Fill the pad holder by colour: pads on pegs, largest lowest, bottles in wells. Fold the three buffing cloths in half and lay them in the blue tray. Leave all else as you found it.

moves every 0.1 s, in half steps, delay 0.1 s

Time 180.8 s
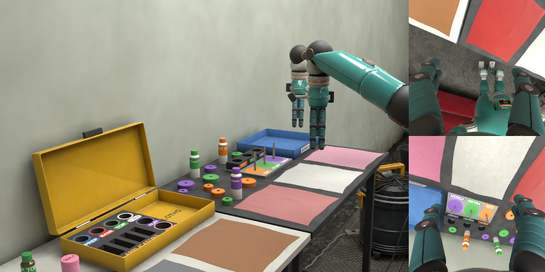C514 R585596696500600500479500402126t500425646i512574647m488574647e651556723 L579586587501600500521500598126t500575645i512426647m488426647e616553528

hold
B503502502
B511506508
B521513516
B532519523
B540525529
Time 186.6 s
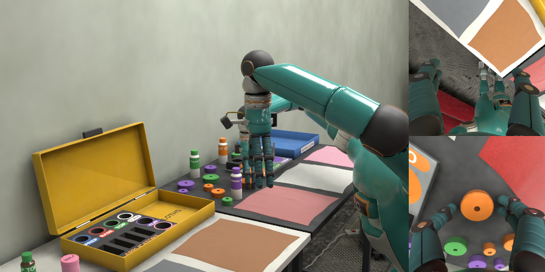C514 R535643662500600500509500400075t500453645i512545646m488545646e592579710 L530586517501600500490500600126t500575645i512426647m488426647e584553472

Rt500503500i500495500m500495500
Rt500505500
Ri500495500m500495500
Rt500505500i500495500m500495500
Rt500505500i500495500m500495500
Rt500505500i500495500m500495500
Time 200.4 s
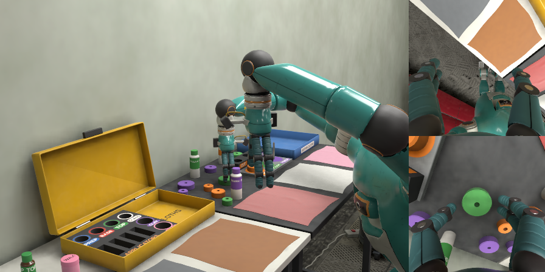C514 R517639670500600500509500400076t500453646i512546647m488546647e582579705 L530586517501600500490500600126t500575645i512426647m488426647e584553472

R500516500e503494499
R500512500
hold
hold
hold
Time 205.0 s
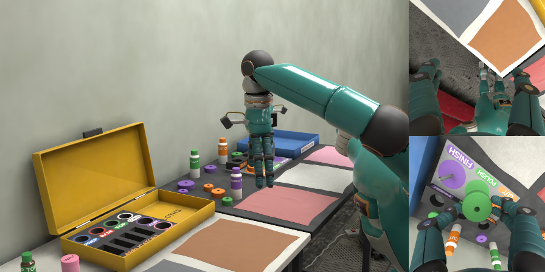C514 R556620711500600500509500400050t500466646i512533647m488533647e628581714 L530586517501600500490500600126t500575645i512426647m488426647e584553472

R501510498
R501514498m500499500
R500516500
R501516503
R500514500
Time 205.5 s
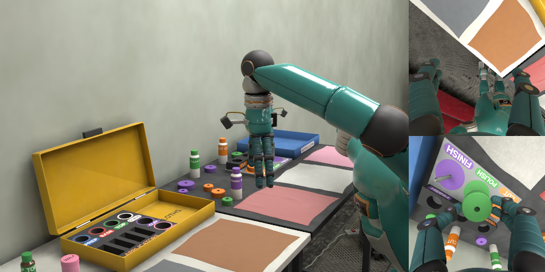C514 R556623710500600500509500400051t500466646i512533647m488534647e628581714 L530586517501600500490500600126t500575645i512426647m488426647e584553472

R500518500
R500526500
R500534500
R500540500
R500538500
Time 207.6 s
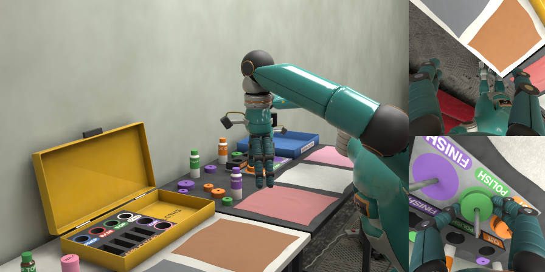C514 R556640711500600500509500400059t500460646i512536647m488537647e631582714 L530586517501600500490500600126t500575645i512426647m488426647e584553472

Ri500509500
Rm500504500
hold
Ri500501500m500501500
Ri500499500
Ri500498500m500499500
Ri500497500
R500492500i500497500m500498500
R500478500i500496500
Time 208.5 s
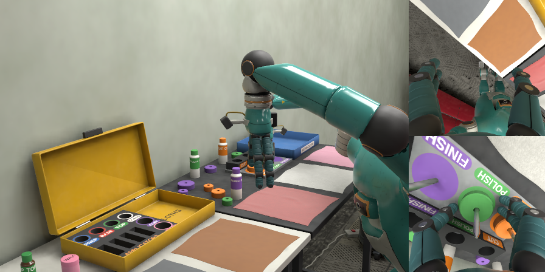C514 R556640711500600500509500400074t500456646i512547647m488546647e631582714 L530586517501600500490500600126t500575645i512426647m488426647e584553472

R500458500m500497500
R500440500
R500426500e490500502
R498416499e480502504
R482422487500496500500t500498500i500502500m500502500e465494503
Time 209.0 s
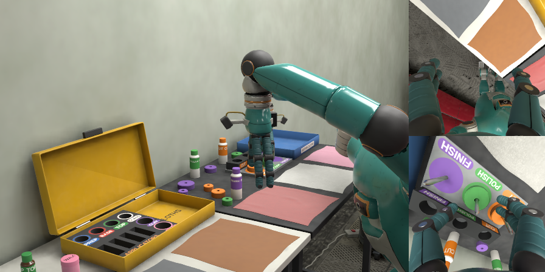C514 R556627711500600500509500400070t500456646i512543647m488543647e630581714 L530586517501600500490500600126t500575645i512426647m488426647e584553472

R459440470500490500500e446480500
R437466455501484498500t500498500
R426486447500482500500
R423498444500482500500
R423500444500482500500
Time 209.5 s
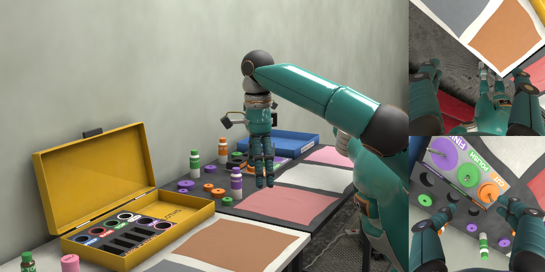C514 R544614702500600500519500402074t500454646i512545647m488545647e614578714 L530586517501600500490500600126t500575645i512426647m488426647e584553472

R423500444500480500500
R423498444500480500500
R423498444499480502500
R422500445499482502500
R423500444499482502500e420498462
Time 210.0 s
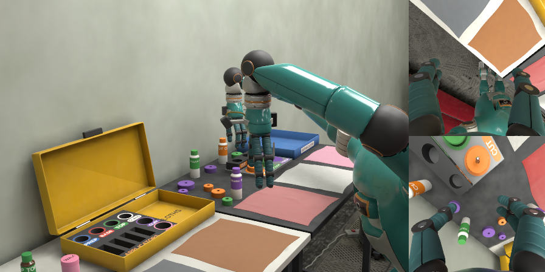C514 R524613686501600500537500407074t500454646i512545647m488545647e590579709 L530586517501600500490500600126t500575645i512426647m488426647e584553472

R421500443502480501500
R423498444502480501500
R423500444500480500500
R423502448499484502500
R423510453501488503500
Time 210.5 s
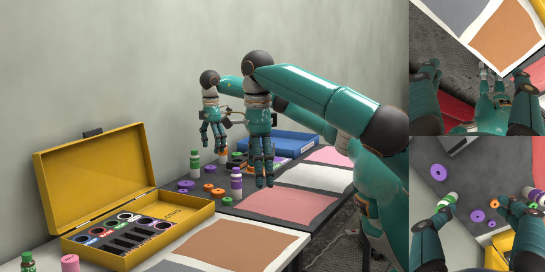C514 R503613671501600500553499415074t500454646i512545647m488545647e568579696 L530586517500600500490500600126t500575645i512426647m488426647e584553472

R427518459
R433526464
R444534474
R462546483
R478552491
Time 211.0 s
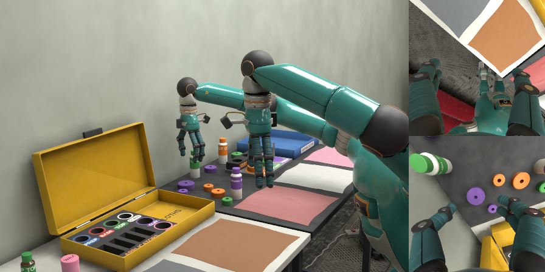C514 R483620660501600500557500418074t500454646i512545647m488545647e552582678 L530586517501600500490500600126t500575645i512426647m488426647e584553472

R491550496
R498544499
R500538500
R500532500
R500524500
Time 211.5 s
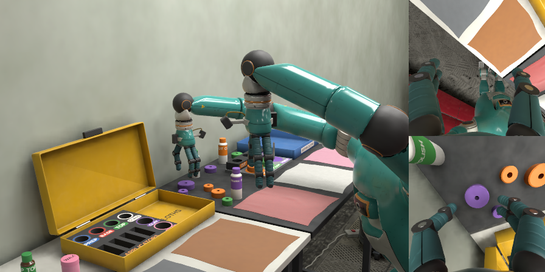C514 R481631659500600500557500418074t500454646i512545647m488545647e551586679 L530586517501600500491500600126t500575645i512426647m488426647e584553472

R500514500
hold
hold
hold
R500510500
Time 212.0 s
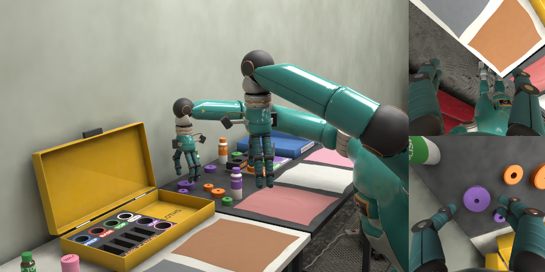C514 R481635659500600500557500418074t500454646i512545647m488545647e552588680 L530586517501600500490500600126t500575645i512426647m488426647e584553472

R502518501
R502524501
R500524500
R500524500
R500520500
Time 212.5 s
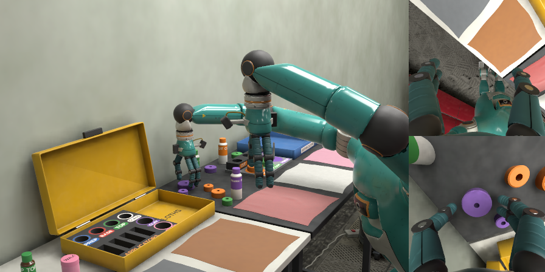C514 R481640659500600500557500418074t500454646i512545647m488545647e552590681 L530586517501600500490500600126t500575645i512426647m488426647e584553472

R500516500
R500512500
hold
R500502500
Rt500504500i500496500m500496500
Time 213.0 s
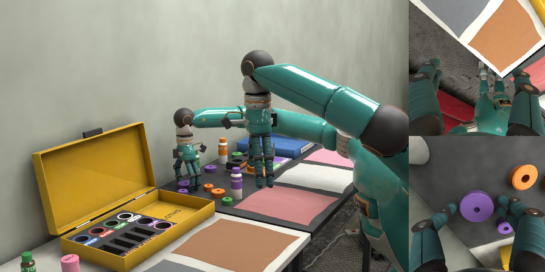C514 R481643659500600500557500418074t500454646i512545647m488545647e552591682 L530586517501600500490500600126t500575645i512426647m488426647e584553472

Rt500512500i500488500m500488500
Rt500508500i500493500m500493500
Rt500504500i500497500m500497500
Rt500507499i500494500m500494500
Ri500494499m500494499
Rt500507499i500494499m500494499
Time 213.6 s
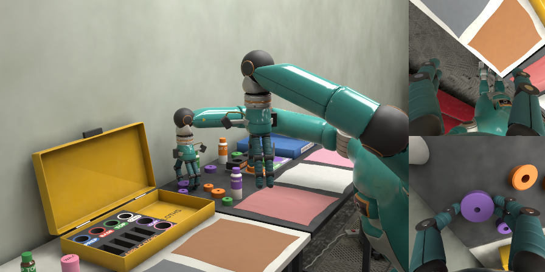C514 R481643659500600500557500418056t500463646i512537647m488537647e552591682 L530586517501600500490500600126t500575645i512426647m488426647e584553472

Rt500507499i500495499m500493499
hold
Ri500495500
hold
hold
R500484500
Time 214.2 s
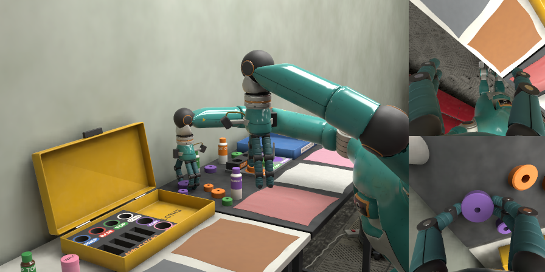C514 R481643659500600500557500418051t500466645i512533646m488534646e552591682 L530586517501600500490500600126t500575645i512426647m488426647e584553472

R500466500t500504500i500498500m500496500e500480496
R500450500t500503500m500497500e500470491
R500438500t500502500i500499500m500498500e498474490
R504424502t500501500e497472487
R505414503i500500499m500499500
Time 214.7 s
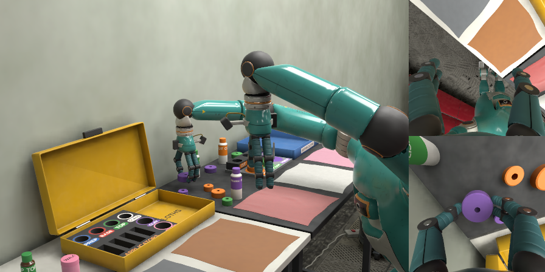C514 R481634659500600500557500418050t500466646i512533647m488534647e552587680 L530587517501600500490500600126t500575645i512426647m488426647e584553472

R523422512t500500499
R541426521i500501500
R563452530i500500501
R576478536t500504499i500497500m500497499
R582492541t500506499i500495499m500496499
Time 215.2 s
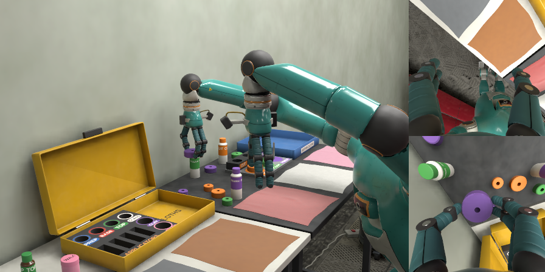C514 R492614664500600500557501418051t500465645i512533647m488534647e561579689 L530586517501600500491500600126t500575645i512426647m488426647e584553472

R583498544
R580502547m500496500
R578502550499504497500t500504500
R575502556499512497500t500503500i500498500m500497500
R571502560498518499500t500502500i500499500
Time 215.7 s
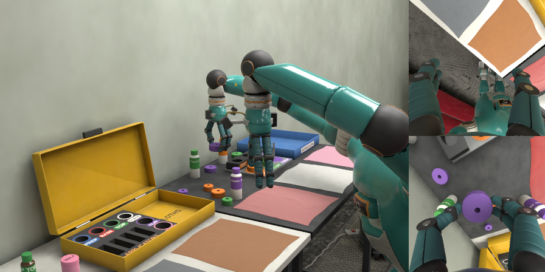C514 R512613676500600500556501417048t500467645i512532646m488533647e577579702 L530586517501600500490500600126t500575645i512426647m488426647e584553472

R567502563498520499500t500501500m500499499
R567502563500518500500i500500501m500499500
R567502563501516498500t500501500
R566502564501518498500
R566502564500518500500t500501500m500499500e575502515
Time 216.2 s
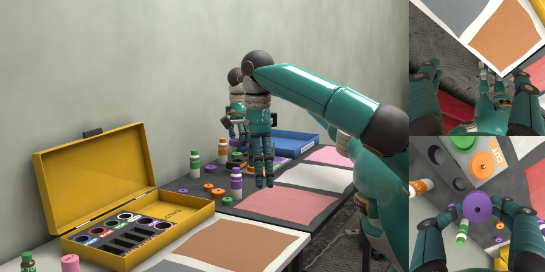C514 R530614692500600500542500409049t500466645i512532647m488533647e599578711 L530586517501600500490500600126t500575645i512426647m488426647e584553472

R567502563500516500500t500500501
R566504560498516499500i500500499
R563504558499516497500
R559502556501516498500t500501500
R556502553501516498500t500501499
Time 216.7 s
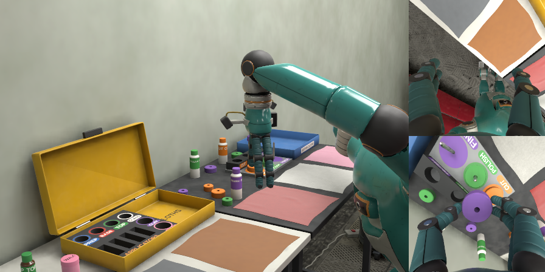C514 R548615709500600499527499404050t500465646i512532646m488533647e619578714 L530586517501600500490500600126t500575645i512426647m488426647e584553472

R552502548500514500500e554490491
R546502546500512500500
R540500540502510501500
R537502534501510498500t500502500i500499500
R532504530501510498500
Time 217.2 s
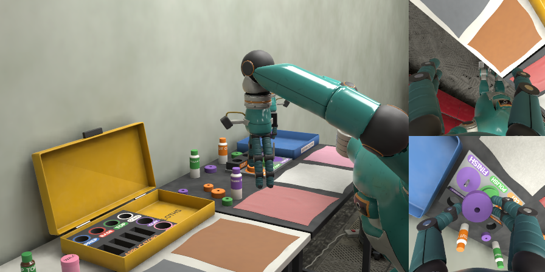C514 R561615722500600500515500401050t500466645i512533646m488533647e632577712 L530586517501600500490500600126t500575645i512426647m488426647e584553472

R526504524500508500500t500503500
R518510518t500502500
R512518513
R506520505t500501500
R502516501
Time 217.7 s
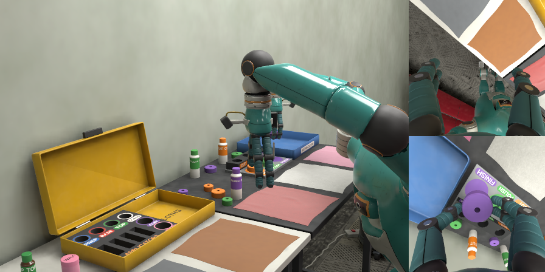C514 R568618728500600500509500400050t500466646i512533646m488533647e638577711 L530586517501600500490500600126t500575645i512426647m488426647e584553472

hold
R500502500t500501500
hold
hold
R498506499e501510503
R498510499t500501500
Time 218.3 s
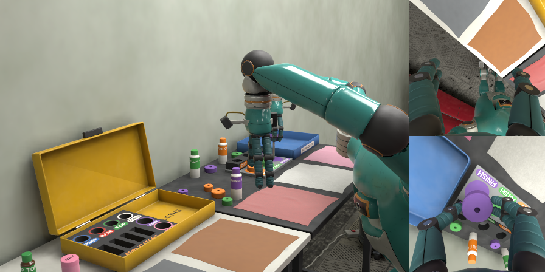C514 R568620728500600500509500400050t500466646i512533646m488533647e638577711 L530586517501600500490500600126t500575645i512426647m488426647e584553472

R498514499
R500516500
R500516500m500499500
R500514500
R500518500
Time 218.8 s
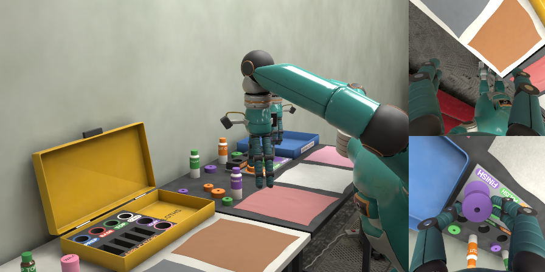C514 R568623728500600500509500400050t500466646i512532646m488533647e639578711 L530586517501600500490500600126t500575645i512426647m488426647e584553472

R500526500
R500534500
R500540500
R500540500
R500534500e504510502
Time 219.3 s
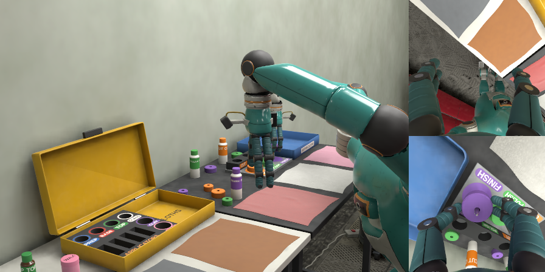C514 R568631728500600500509500400050t500466646i512532646m488533647e640579711 L530586517501600500490500600126t500575645i512426647m488426647e584553472

R500530500
R500526500
R500520500
R500514500
R500508500
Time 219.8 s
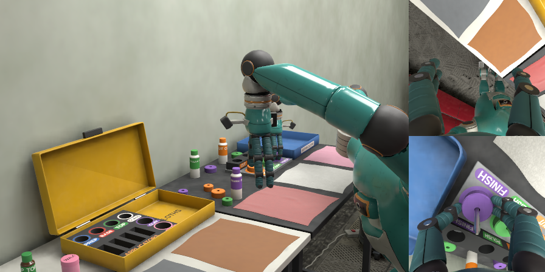C514 R568639728500600500509500400050t500466646i512532646m488533647e640580711 L530586517501600500490500600126t500575645i512426647m488426647e584553472

R500504500
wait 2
Rt500501500
Rt500499500i500501500m500499500
Rt500498500i500502500m500502500
Rt500497500i500503500m500503500
Rt500496500i500504500m500505500
Rt500491500i500509500m500510500
Rt500490500i500511500m500511500
Rt500491499i500510500m500511500
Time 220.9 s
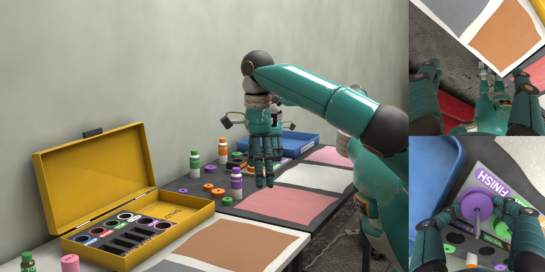C514 R568640728500600500509500400059t500461646i512536646m488537646e640580711 L530586517501600500490500600126t500575645i512426647m488426647e584553472

Rt500498499i500508500m500508500
Rt500501500
hold
Rt500502500
Rt500501500i500501501m500501501
Ri500500501m500500501
Ri500499501m500499501
R500494500m500499500
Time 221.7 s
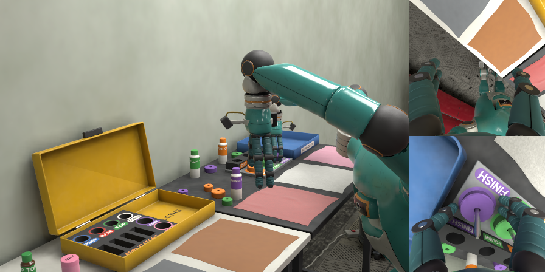C514 R568640728500600499509499400074t500456645i512546647m488547647e640580711 L530586517501600500490500600126t500575645i512426647m488426647e584553472

R500478500i500498500m500498500
R500458500i500498500m500497500
R500442500i500498500e497498501
R497432501i500498500e492500503
R495428502
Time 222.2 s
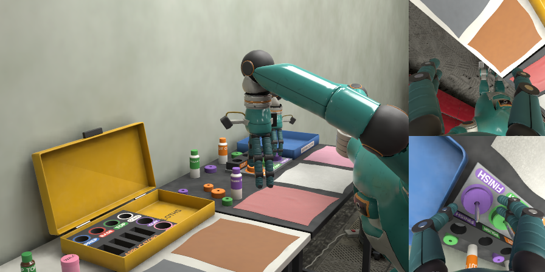C514 R568632728500600500509500400071t500456645i512544647m488544647e640579711 L530586517501600500490500600126t500575645i512426647m488426647e584553472

R482438509500502500500t500505500i500495500m500495500
R462456521500506500500
R444478532501508498500i500496500m500495500
R435496537501508498500t500503500i500497500
R432506537500506500500t500501500i500499500m500500499
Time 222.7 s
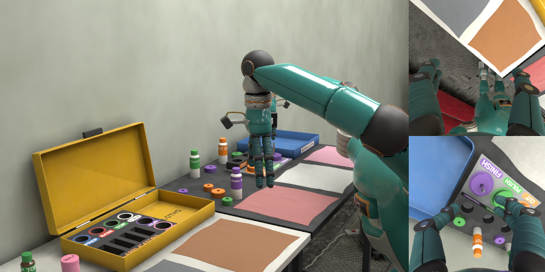C514 R560618732500600500506500400062t500460645i512540647m488539647e630577713 L530586517501600500490500600126t500575645i512426647m488426647e584553472

R434508538502506501500i500499500m500499500
R434508538502508501500
R435508537502508501500
R438510534502508501500
R446516531502508501500
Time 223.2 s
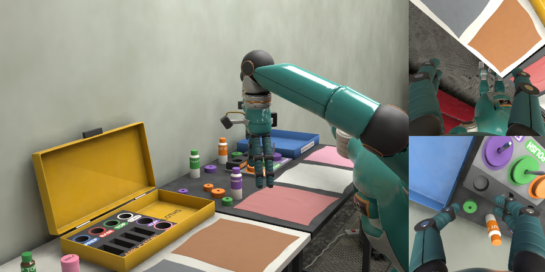C514 R542620742500600499499499400060t500461645i512538647m488538647e608578713 L530586517500600500490500600126t500575645i512426647m488426647e584553472

R458526526
R471534517
R484538510
R491536504
R497530501
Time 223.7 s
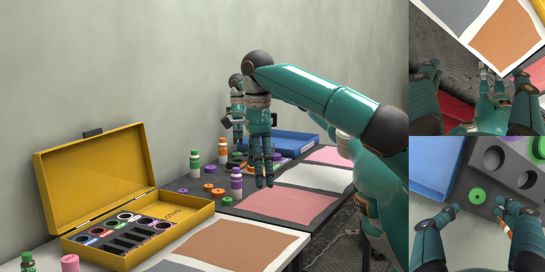C514 R532627748500600500495500400060t500461645i512538647m488538647e595581711 L530586517501600500490500600126t500575645i512426647m488426647e584553472

R500522500
R502516501
hold
hold
hold
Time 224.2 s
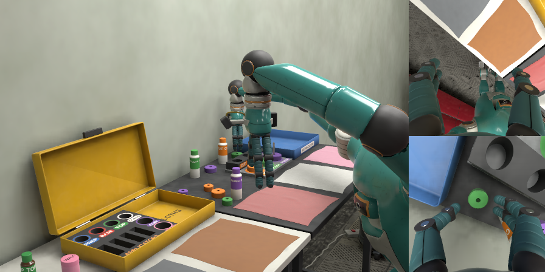C514 R532633748500600500495500400060t500461645i512538647m488538647e596581712 L530586517501600500490500600126t500575645i512426647m488426647e584553472

R498510499
R499522497
R501530498
R500532500
R498530499
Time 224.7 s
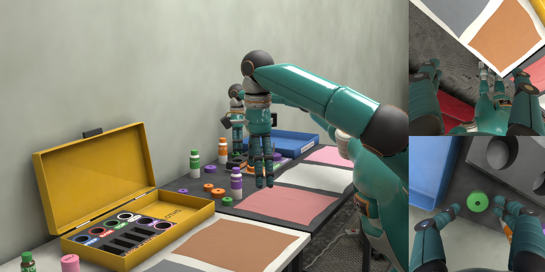C514 R532637748500600500495500400060t500461645i512538647m488538647e597581712 L530586517501600500490500600126t500575645i512426647m488426647e584553472

R501526498
R501520498
R500516500
hold
hold
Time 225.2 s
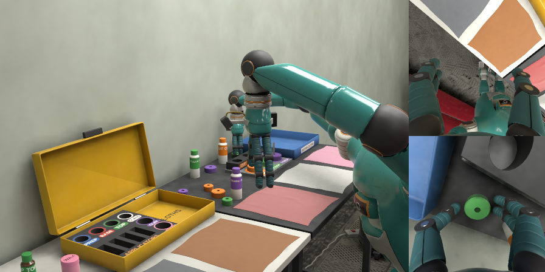C514 R532643748500600500495500400060t500461645i512538647m488538647e597582712 L530586517501600500490500600126t500575645i512426647m488426647e584553472

Rt500504500i500496500m500496500
Rt500511500i500488500m500489500
Rt500503500i500497500m500497500
Rt500507499i500494499m500494499
Rt500507499i500494499m500494499
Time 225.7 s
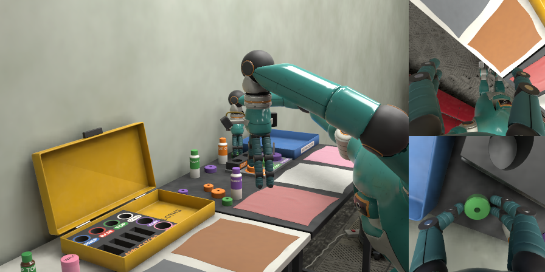C514 R531643748500600500495500400047t500467646i512532647m488531647e597582712 L530586517501600500490500600126t500575645i512426647m488426647e584553472

hold
Rt500506499i500495499m500494499
Rt500506499i500495499m500494499
Rm500494499
Rt500506499m500494499
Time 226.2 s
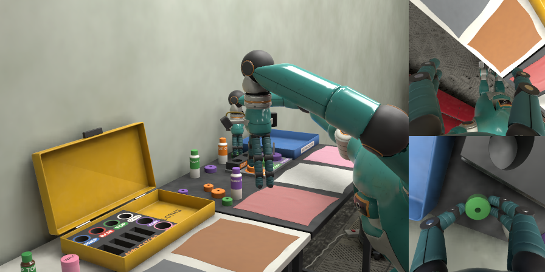C514 R531643748500600500495500400038t500472645i512527646m488528646e597582712 L530586517501600500490500600126t500575645i512426647m488426647e584553472

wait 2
R500484500
R500466500
R500448500
R500436500
R501424498
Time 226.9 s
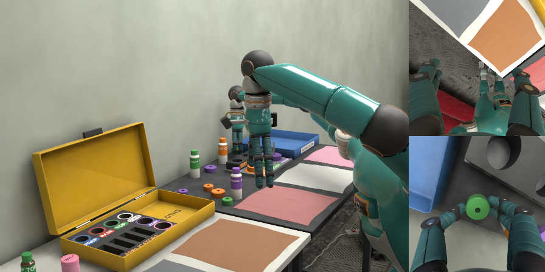C514 R531636748500600500495500400037t500473645i512527646m488527646e597581712 L530586517501600500490500600126t500575645i512426647m488426647e584553472

R505416494
R518424473500498500500
R530440453500496500500
R542464438500494500500t500505499m500495499e565494513
R548488430498492499500i500497500e572498512
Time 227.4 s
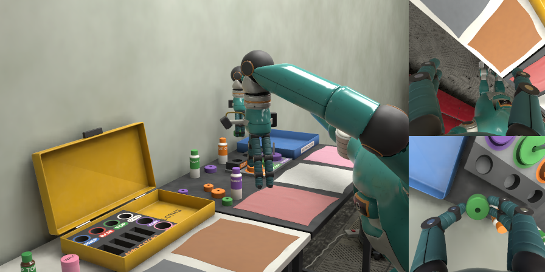C514 R535617742499600500497500400036t500473645i512526646m488526646e600578712 L530586517501600500490500600126t500575645i512426647m488426647e584553472

R549500428498492499500t500504499m500496499
R547502434499492497500t500503499
R539502439498494499500t500502500i500498500m500497500
R535502444498494499500t500501500i500499500m500498500
R534502450498494499500
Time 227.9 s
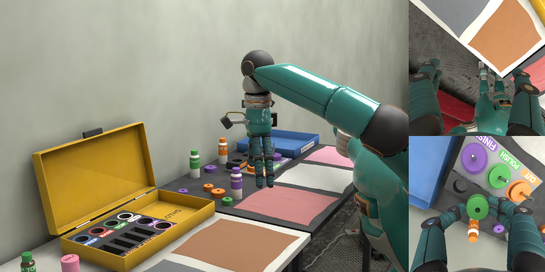C514 R547615725500600501504501400036t500473645i512526646m488526646e618578714 L530586517501600500490500600126t500575645i512426647m488426647e584553472

R531502455498494499500t500501500i500501500m500499500
R527502460498496499500e525506499
R522504466498496499500
R517512475t500501500m500499500
R510518485i500499500
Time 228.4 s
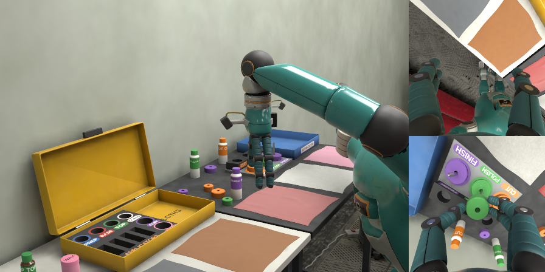C514 R555616713500600501508501400037t500472646i512527647m488527647e627578713 L530587517501600500490500600126t500575645i512426647m488426647e584553472

R504520491
R501516498
R502508501
hold
R500500500
